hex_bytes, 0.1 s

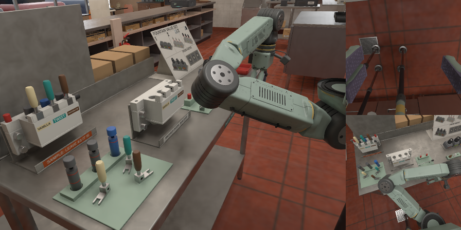R 302 357 851, -2 100 1, 55 0 84, 99. Base. Camera 481, -2 47 88, 100 3 0

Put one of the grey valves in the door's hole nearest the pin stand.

89E6F17F48188257C7821800800800
